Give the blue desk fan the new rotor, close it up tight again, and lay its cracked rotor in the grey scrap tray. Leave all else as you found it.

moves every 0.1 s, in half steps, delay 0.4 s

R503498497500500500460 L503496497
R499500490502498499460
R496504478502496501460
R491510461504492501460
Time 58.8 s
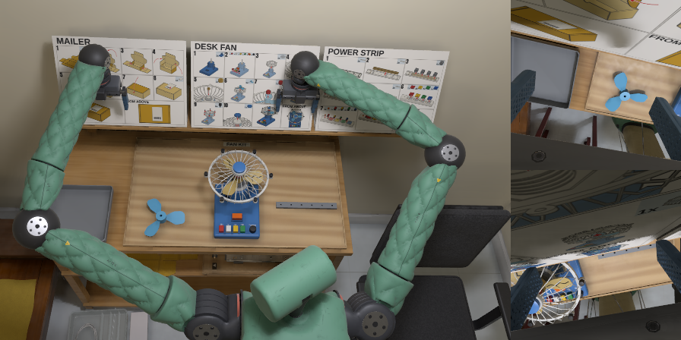C558 R564841531500600500600500502110e671807467 L409832518500600500600500502110e385813398

R486516446506488500460
R480520429511484501462e509502495
R474524416511480503500e511500495
R472526410511480503500e508502498
R472530410511480503500e506504498
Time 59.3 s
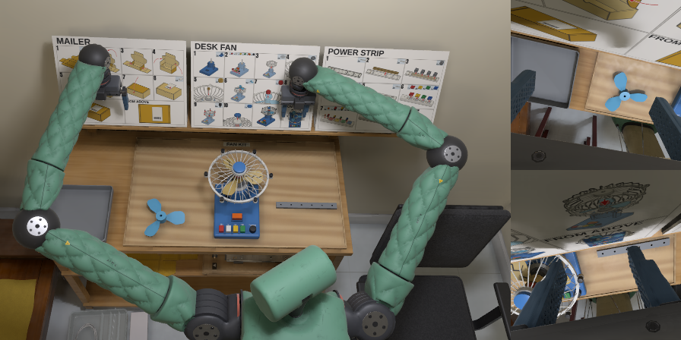C558 R562843526500600502600500506049e673807466 L409832518500600500600500502110e385813398

R470530411511480503500e502504501
R470528411511478503500e499502502
R469528407511478503500e497500503
R472530408510480505500e493502504
R472528410510480505500e491502507
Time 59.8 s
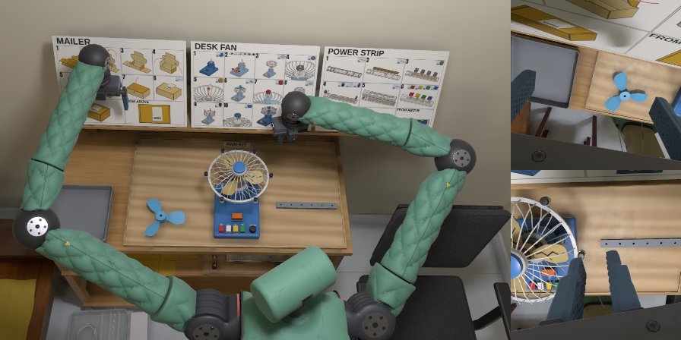C558 R555851504497599513597500524022e678806463 L409832517500600500600500502110e385813398

R472528410510480505500e486502510
R473524420508482506500e484502511
R476520432505484505500e482500509
R483516447505488503500
R489510462505492503500
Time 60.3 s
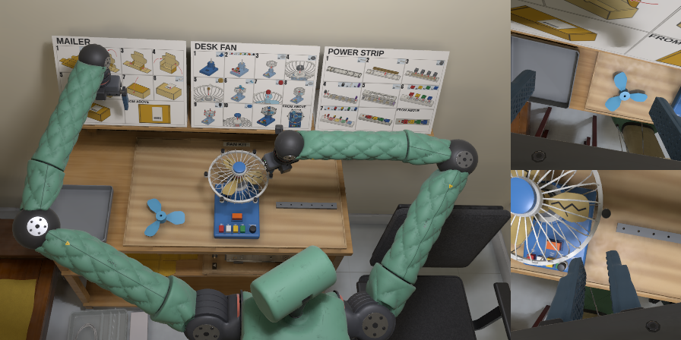C558 R546859479490597523590499543022e678804461 L409832517500600500600500502110e385813398

R496504478
R501500489501498502500
hold
hold
hold
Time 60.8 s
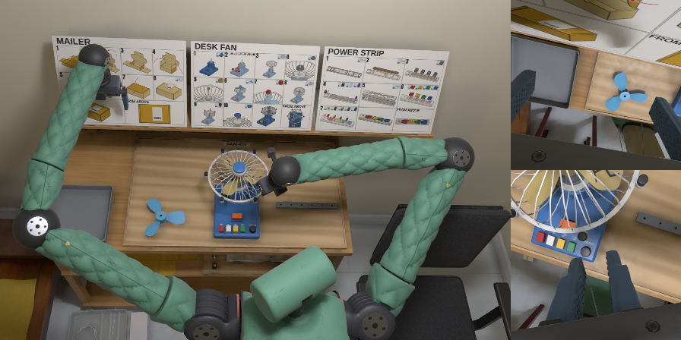C558 R541864465484595527585499552022e675803462 L409832517500600500600500502110e385813399

hold
hold
R503494497
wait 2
R501500498
R498510499
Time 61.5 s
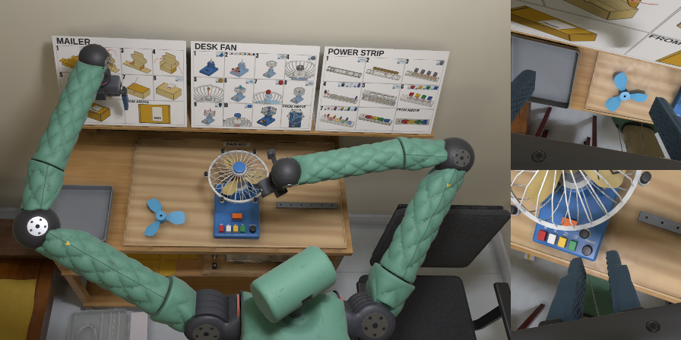C558 R541864465484595527585500553022e675803462 L409832517500600500600500502110e385813398

R492522500
R485540504e472516527
R479556506500502500500e463516531
R477560507e462520534
R479554506e466524533
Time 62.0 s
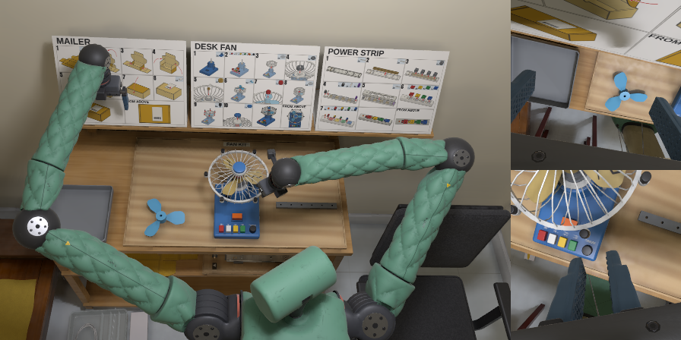C558 R541865465484595527585500553022e675803462 L409832517500600500600500502110e385813398

R487540504e476522526
R495526504
R501510502
hold
hold
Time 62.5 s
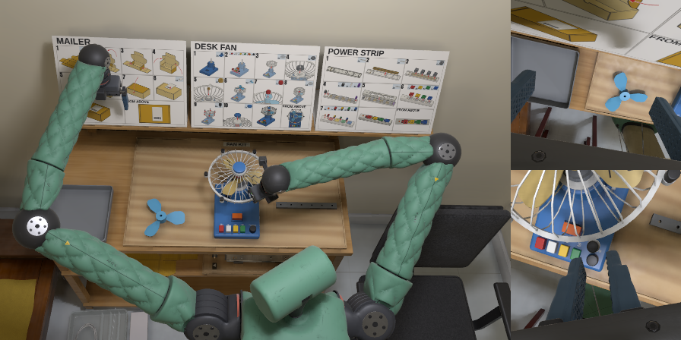C558 R535879467484595527585500552022e667806469 L409832518500600500600500502110e385813398

hold
R500510500
R499522502
R497526505
R497522503
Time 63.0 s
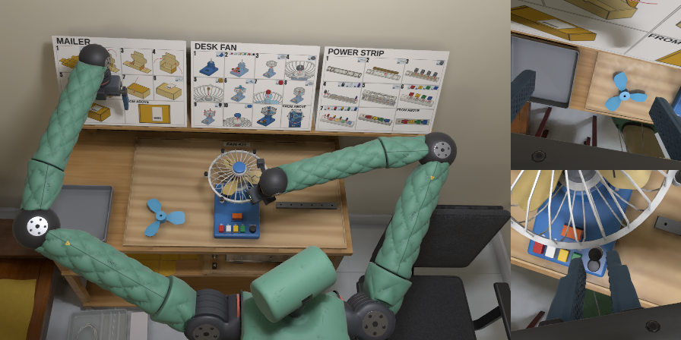C558 R534883467484595527585500552022e666808470 L409832517500600500600500502110e385813398

R500512500
hold
hold
R501496498500500500479
hold
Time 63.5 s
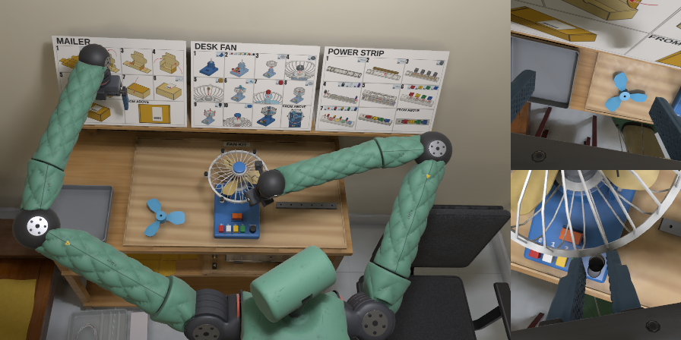C558 R533888469484595527585500552022e664811473 L409832518500600500600500502110e385813398

hold
hold
hold
hold
R502488499
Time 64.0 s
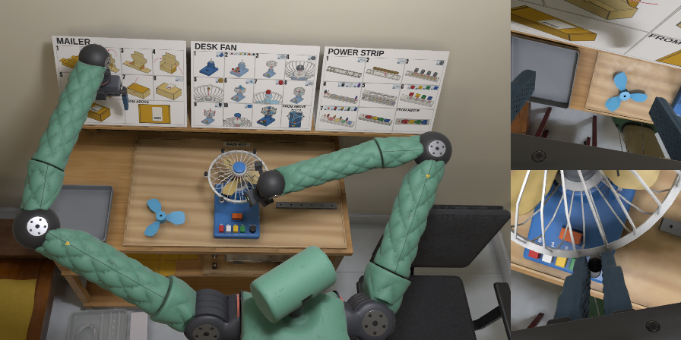C558 R533888469484595527585500552013e664811473 L409832517500600500600500502110e385813398

R502476499
R506468498e502490493
R511470495
R522490490
R535510486
R555522482
R565528481e556526486
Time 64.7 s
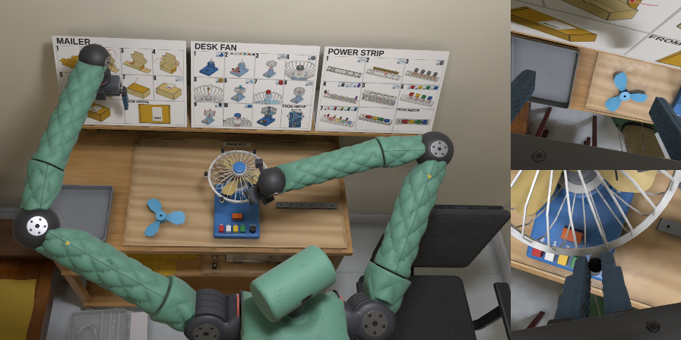C558 R534884469484595526585500552012e665810472 L409832518500600500600500502110e385813398

R566536489e554530486
R555540505
R545552527
R536560546
R534566559e529558513
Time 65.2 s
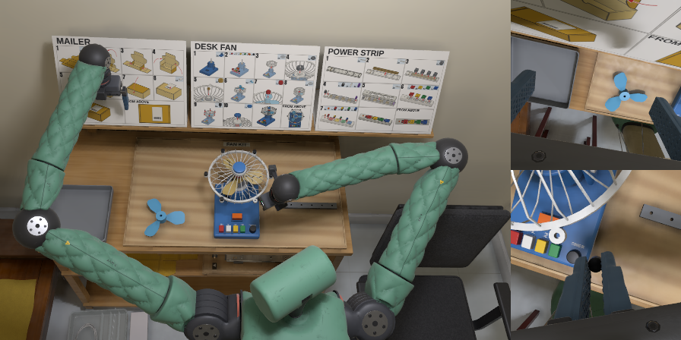C558 R546889465484595527585500552012e676812468 L409832518500600500600500502110e385813399

R533568563e526556511
R532568562e524556510
R528568554e518556512
R520566540e506550515
R513558523 L501496498
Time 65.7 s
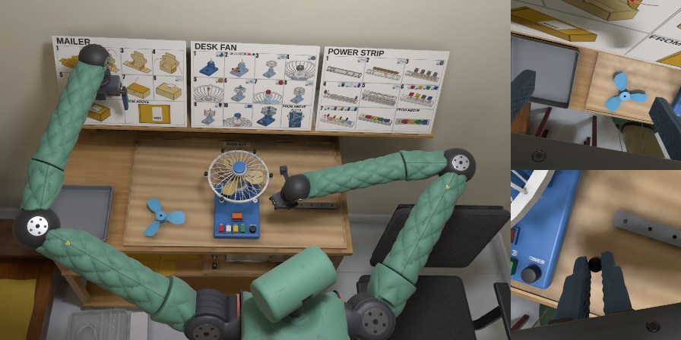C558 R556905476484595526585500552012e687824468 L409832518500600500600500502110e385813398

R507546510
R503530503
R501512498
R501500498
hold
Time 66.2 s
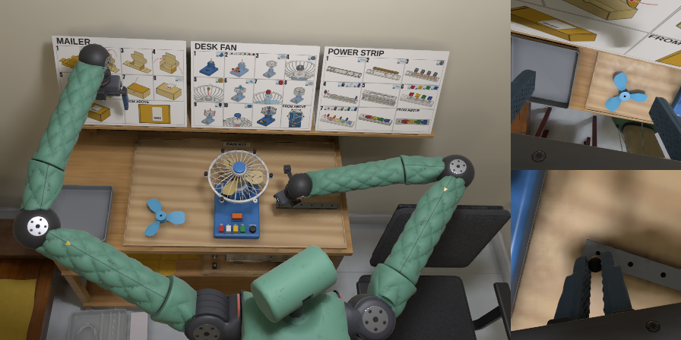C558 R561923488484595526585500552012e692837470 L409832518500600500600500502110e385813398

hold
R500500500
R498502501
R498508499
R499514498
R501516498
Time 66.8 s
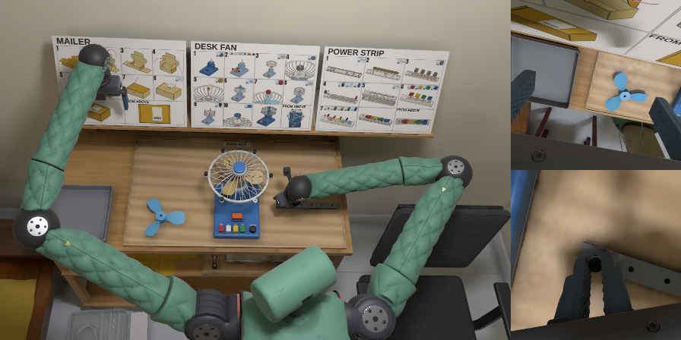C558 R561926488484595527585500552012e692840471 L409832517500600500600500502110e385813398

R503514497
hold
R502500499
hold
hold
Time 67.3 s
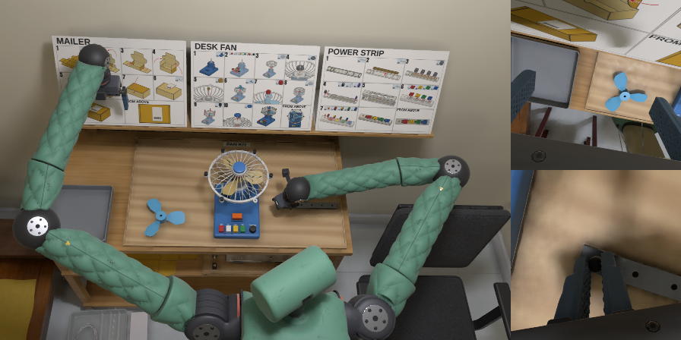C558 R561929488484595527585500552012e691842473 L409832518500600500600500502110e385813398

R501498498500500500510
R501498498500500500509
hold
hold
R501496498
R505484495
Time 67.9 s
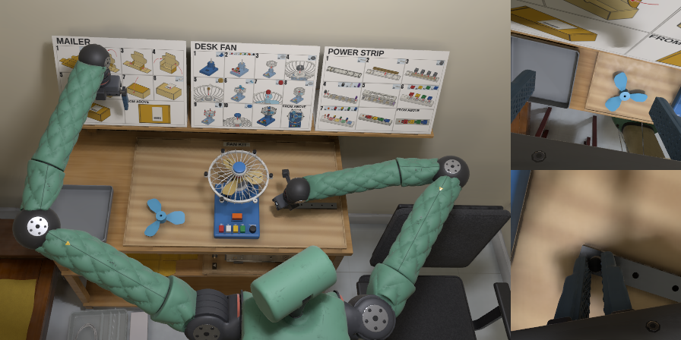C558 R561930488484595526585500552012e691842473 L409832518500600500600500502110e385813398

R506468492
R505446490501502502500e504472486
R503428489502502501500e506464484
R498410494504502501500e503456482
R494402502505502503500e499454482
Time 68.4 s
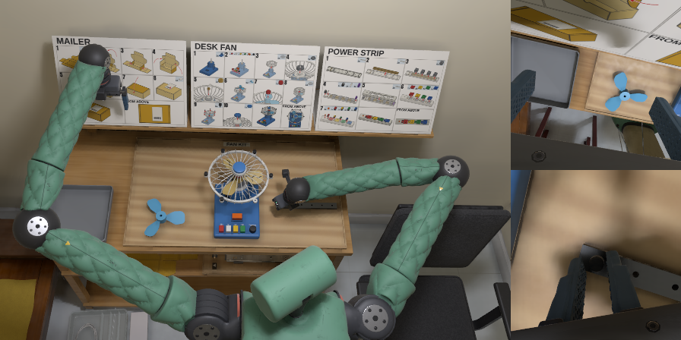C558 R561929488484595526585500552021e691842473 L409832518500600500600500502110e385813398

R491396505503504503500e498452480
R491392505503504503500e496454480
R491392505505504503500e494456481
R489394505507504502500e491456484
R480396510507504502500e481458491
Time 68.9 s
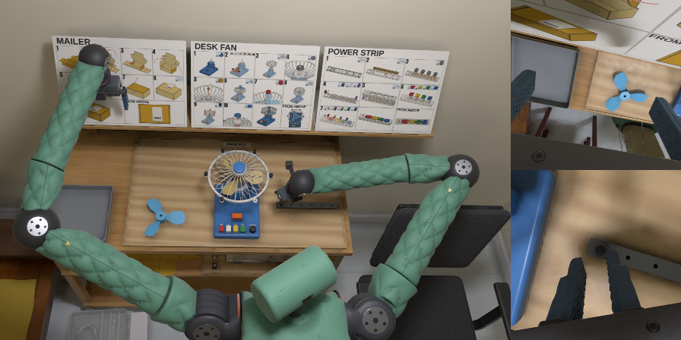C558 R561912487484594529586500551021e693831467 L409832517500600500600500502110e384813398

R469402515505502503500e469460501
R452416522505504505500e453464511
R440430530507504504500e437466520
R425450536507504502500e422472533
R416466541507504502500e412478540
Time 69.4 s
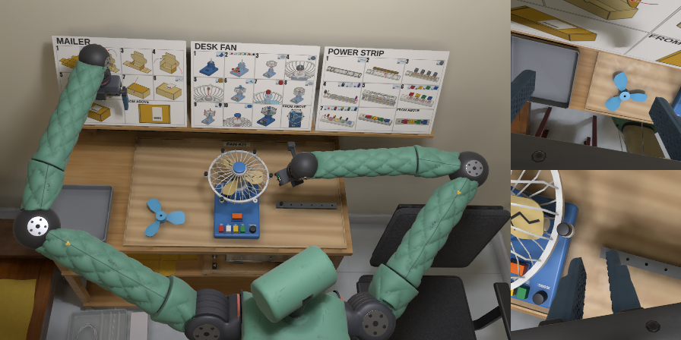C558 R557881489482592534588500547021e692817461 L409832517500600500600500502110e385813398

R410480542507504504500e406486542
R408490543505504505500e404494542
R412496542505504503500e403498540
R414498541507502502500e407502537
R426506534507502504500e420508533
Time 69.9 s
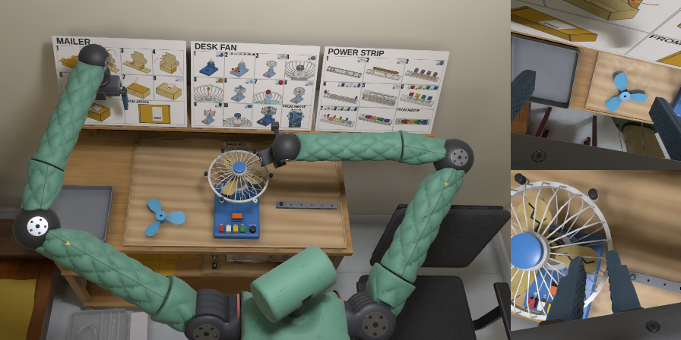C558 R539865498481590539590500544021e675807465 L409832518500600500600500502110e385813398

R441518527e432514530
R455538523505502503500
R464556521505502503500
R473562520505502503500
R479560521
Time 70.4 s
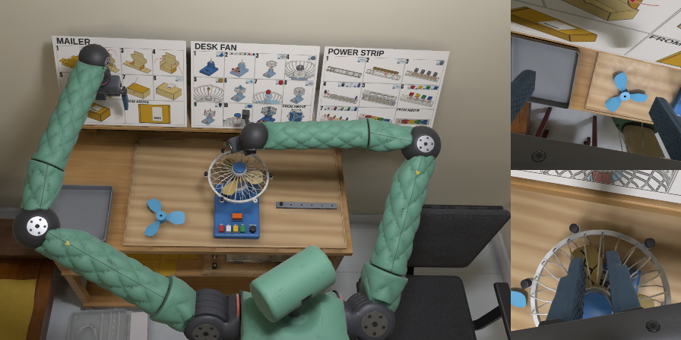C558 R515865509480588544591500541021e652805473 L409832518500600500600500502110e385813398

R488544518
R495528510
R499510504
hold
hold
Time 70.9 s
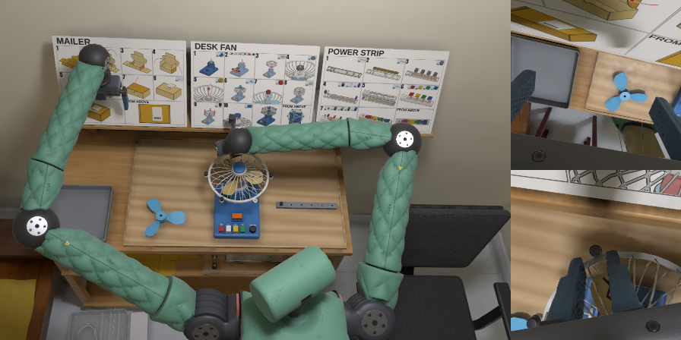C558 R505879515480586547592500540021e641811479 L409832518500600500600500502110e385813398

hold
R499510504
R497520511
R498524513
R499518511e482516511
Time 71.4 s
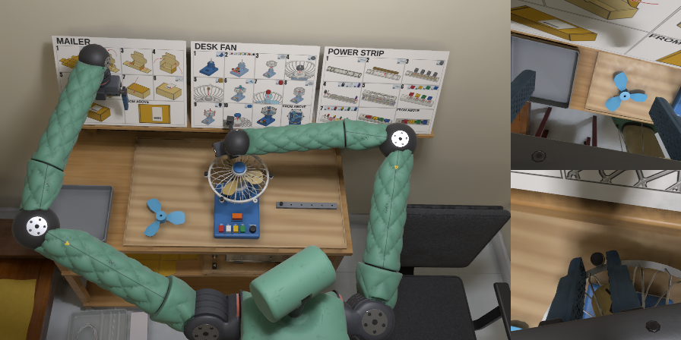C558 R504883517480586548592500540021e640813481 L409832517500600500600500502110e385813398

R499508504
hold
R501496498
R501496498500502500479
R502498499
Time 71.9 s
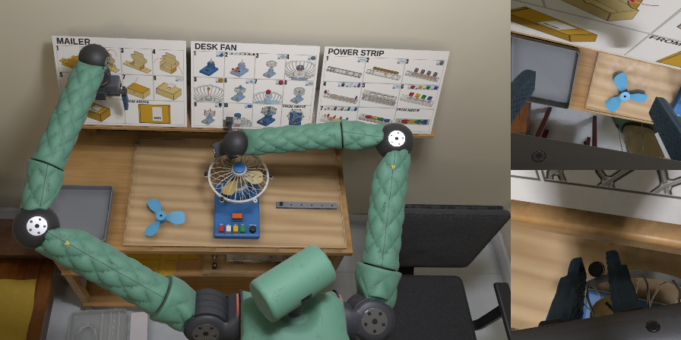C558 R503888520480586547592500540021e638816483 L409832518500600500600500502110e385813398

hold
hold
hold
hold
R502486499
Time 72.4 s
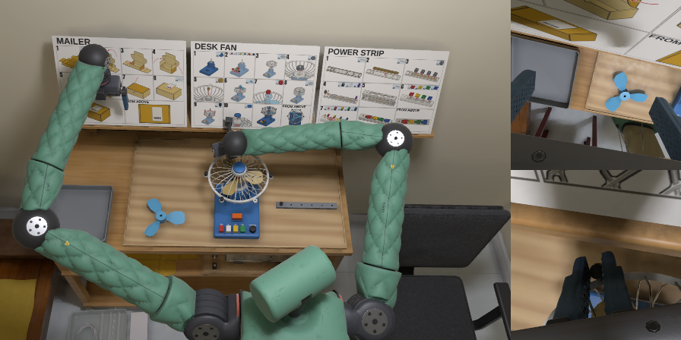C558 R503888520480586548592500539013e637815483 L409832517500600500600500502110e385813398

R504474499
R507458496
R513448494
R525442487
R536440481
R547448476e539484483
R559460473e548488480
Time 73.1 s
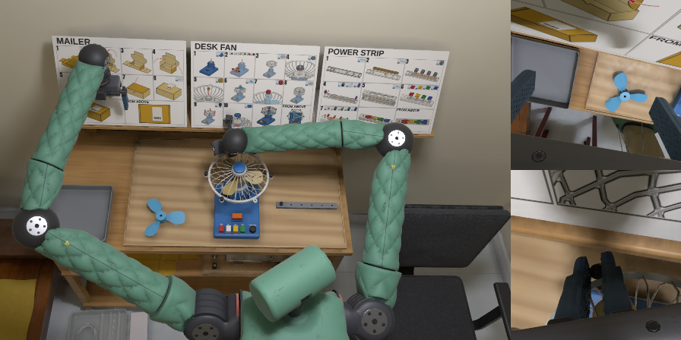C558 R503884520480586547592500539012e638814482 L409832518500600500600500502110e385813398

R573478464e563496480
R586490459e575504478
R597496455e586508473
R599498453e591512470
R599498453e588514466
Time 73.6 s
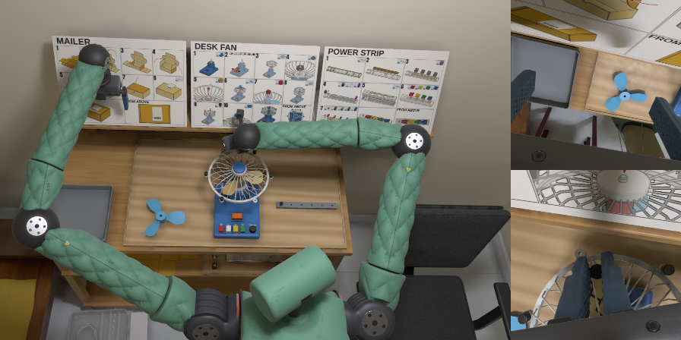C558 R513871515480585548592500539012e650808476 L409832518500600500600500502110e385813398

R601500452e591518461
R597512453e589524462
R592524457e584532466
R583542462e573538473
R571560465e561542480
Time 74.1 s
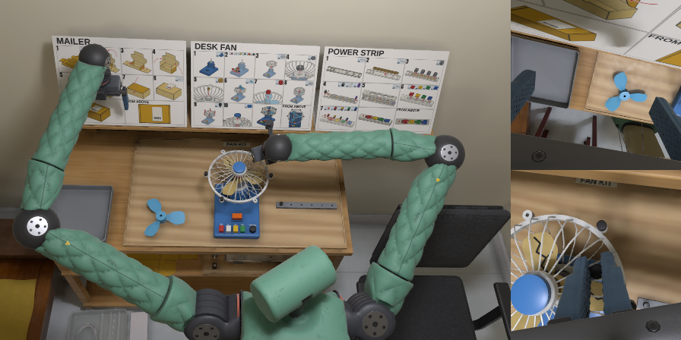C558 R538870504480585548592500539012e674808466 L409832517500600500600500502110e385813398

R556580471e546550495
R542592480e531556508
R530600487e518556518
R520606490e510558526
R516602489e504560530
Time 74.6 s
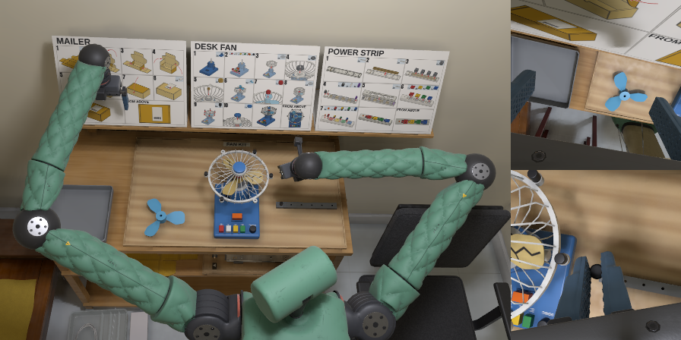C558 R561879494480585548592500539012e697816456 L409832517500600500600500502110e385813398

R516600489e502562529
R512590492e498558528
R509574495e496550524
R505552496e495538520
R501534496e496526516
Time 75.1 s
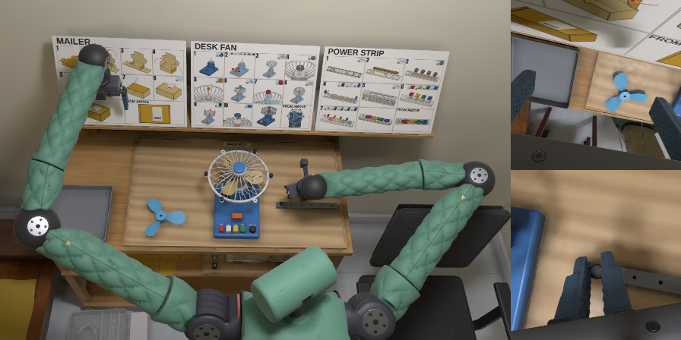C558 R569907491480586547592500539012e702830460 L409832518500600500600500502110e385813398

R501516498e496512509
hold
hold
R501496498
hold
